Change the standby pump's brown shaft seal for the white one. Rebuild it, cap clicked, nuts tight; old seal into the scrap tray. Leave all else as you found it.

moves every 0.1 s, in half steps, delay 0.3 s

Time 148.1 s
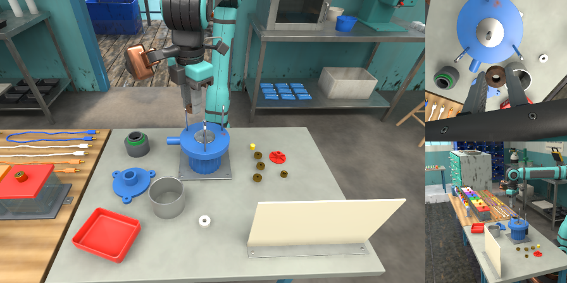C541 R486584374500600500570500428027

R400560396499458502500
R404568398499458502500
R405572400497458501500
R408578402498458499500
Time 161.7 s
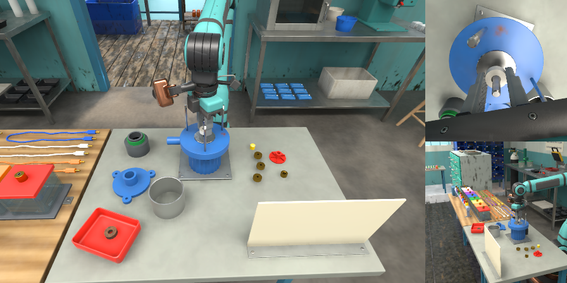C541 R496608385500600500554500416028

R499520502
R499520502
R500520500
R500520500
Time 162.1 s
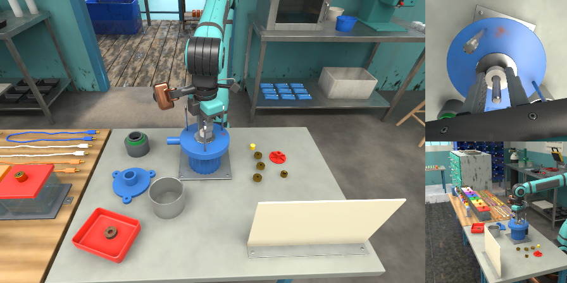C541 R496611385500600500554500416028

hold
R500520500
hold
hold
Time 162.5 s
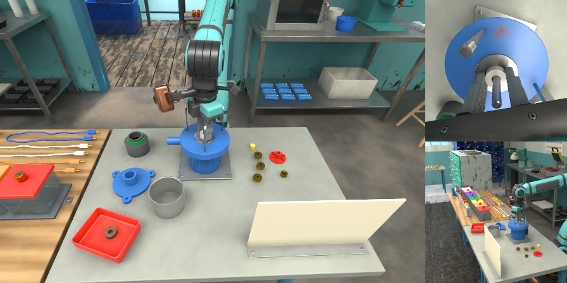C541 R496613385500600500554500416028

R500510500
R499500502500500500516
R500498500
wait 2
R501494503
R501480503
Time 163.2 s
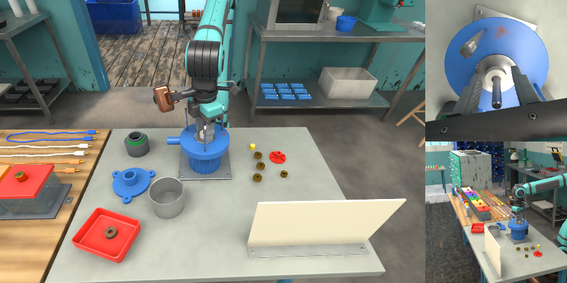C541 R496613385500600500554500416044

R499458502500496500500
R499426502500472500500
R499398502500444500500
R504388502500426500500
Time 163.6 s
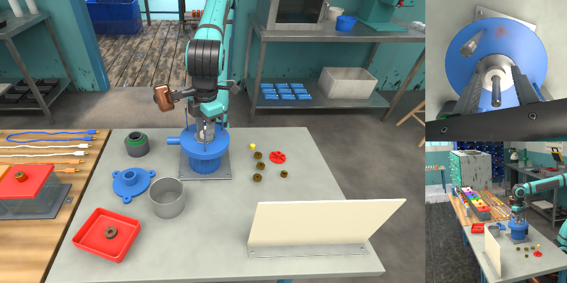C541 R496611385500600500554500416044

R509394499500422500500
R528418496500428500500
R548448494500432500492
R581484488500424500500
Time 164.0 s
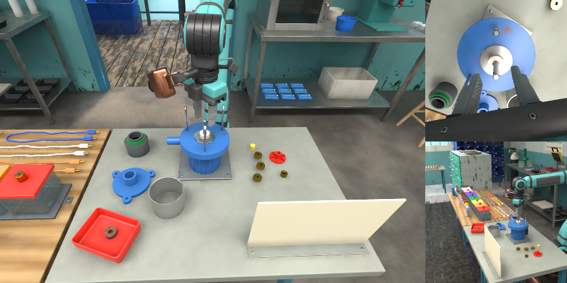C541 R496597385500600500575500434044

R606514483501416498500
R628542479501420498500
R638562479501436498500
R643578479501460498500
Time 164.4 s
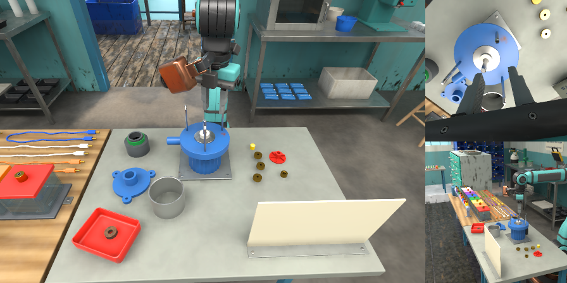C541 R504589383499600500595501469036

R640588480499480497500
R638596481499492497500
R633602481
R627608481
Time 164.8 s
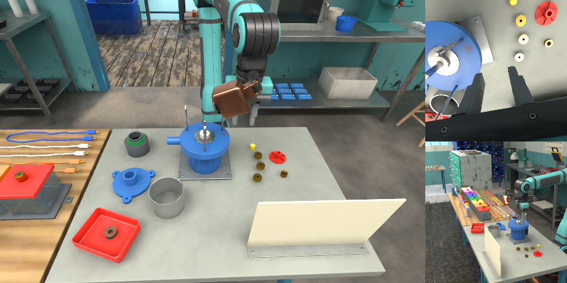C541 R525598380499600500600501502036

R620614482
R603616486
R584612489
R557596493
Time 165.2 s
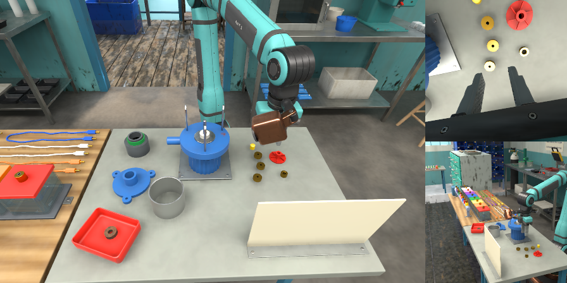C541 R546614376499600500600501505036

R534574497
R515544500
hold
hold
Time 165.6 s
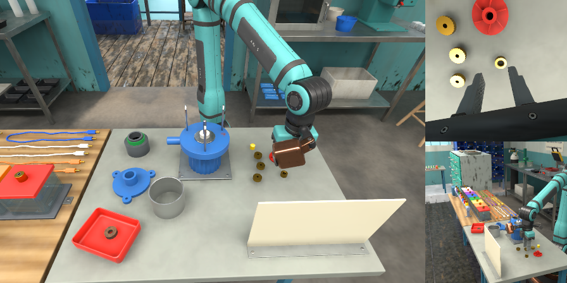C541 R559631374499600500600501505036

hold
hold
R499508502
R499518502
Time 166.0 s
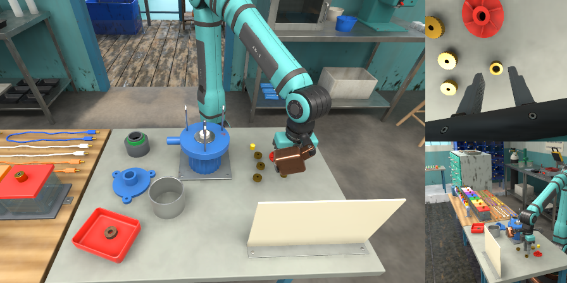C541 R560635374500600500600500504036

R500530500
R500536500
R500534500
R499530502
R499520502
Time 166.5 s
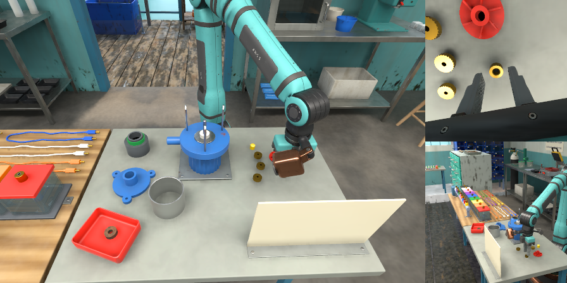C541 R560639374500600500600500504036

hold
hold
hold
hold
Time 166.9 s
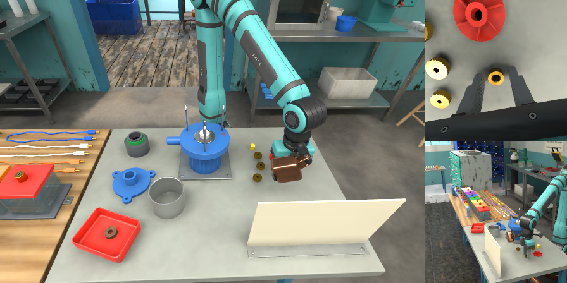C541 R560643374500600500600500504036

R499498502500500500475
hold
hold
hold
R497488501
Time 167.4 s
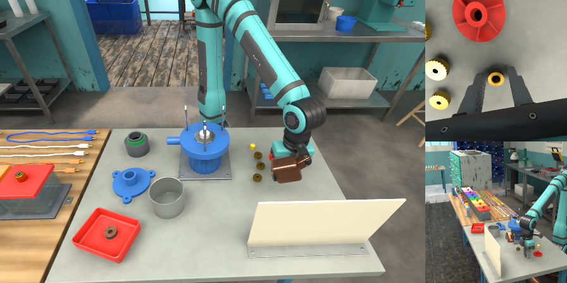C541 R560644374500600500600500504024

R495470502
R483444504
R462418508
R435400512500496500500
R411392517500488500500
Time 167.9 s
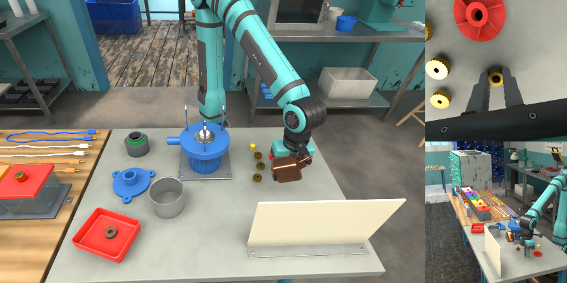C541 R560643374500600500600500504019

R395392520500472500500
R385396522499452502500
R378400523499438502500
R374404524499428502500
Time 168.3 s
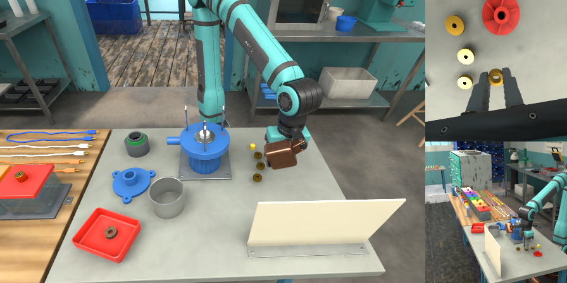C541 R552629375501600500600499506019

R371408525501426503500
R369410524501424503500
R366416525501424503500
R365422524499424502500
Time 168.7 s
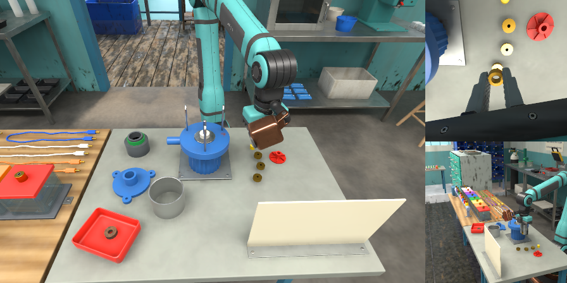C541 R533613378501600500594499534019

R374434524499430502500
R388452521499440502500
R413476516501454503500
R441500512501468503500
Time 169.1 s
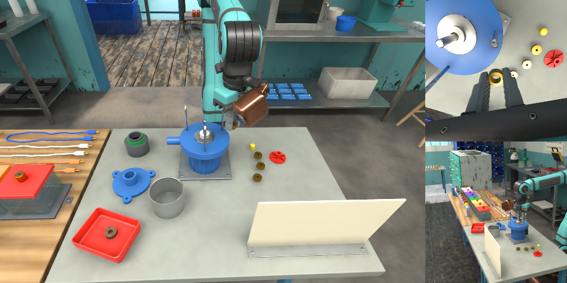C541 R513600382501600500572500569019

R465512505
R483512504500490500500
R493508501500496500500
hold
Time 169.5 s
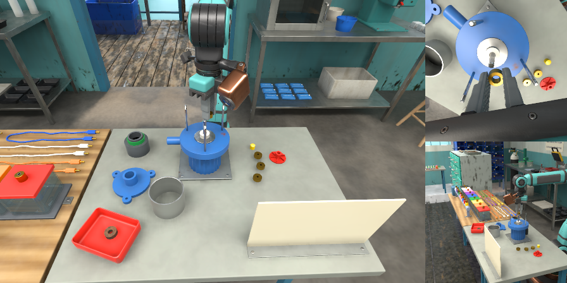C541 R498594385500600500550500586019

hold
hold
hold
R501502503
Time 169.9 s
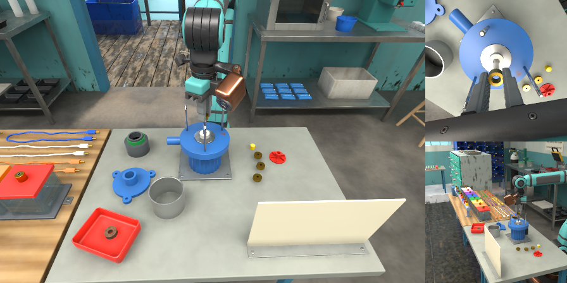C541 R495596385500600500547500589019

R501506503
R499512502
R499514502
R499514502
R500512500
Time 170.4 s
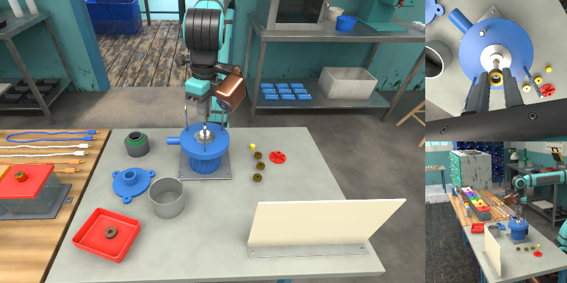C541 R496596385500600500546500589019

R500512500
R499514502
R501514503
R501514503
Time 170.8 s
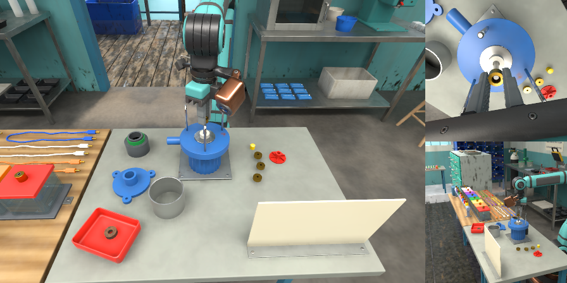C541 R496599385500600500547500589019

R501514503
R499514502
R499514502
R499514502
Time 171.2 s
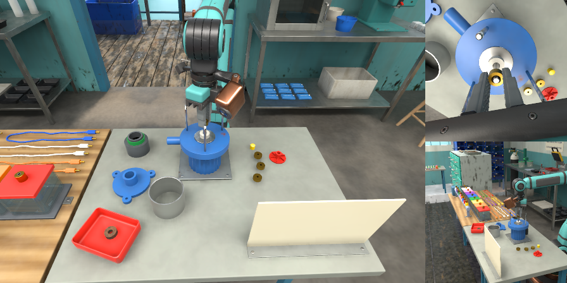C541 R496602385500600500547500589019

R499514502
R499514502
R499514502
R499514502
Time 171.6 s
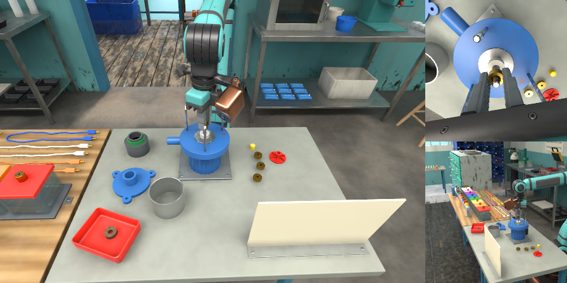C541 R496604385500600500547500589019

R499514502
R500514500
R499512502
R499512502
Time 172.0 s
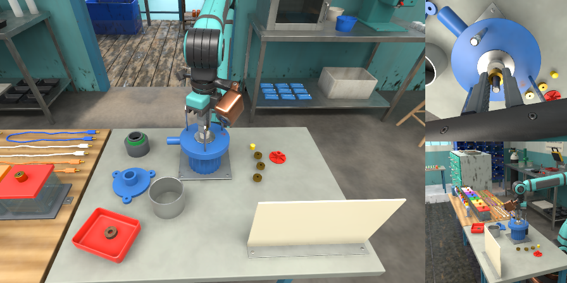C541 R496607385500600500547500589019

hold
hold
hold
hold
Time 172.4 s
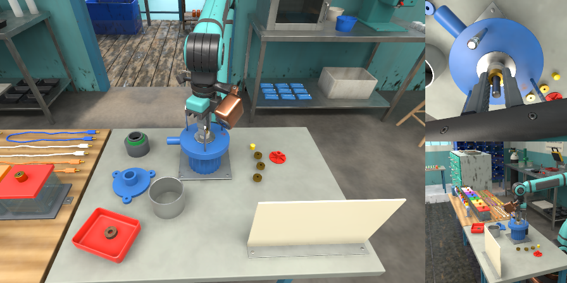C541 R495609385500600500547500589019

R499500502500500500517
hold
hold
R502496501
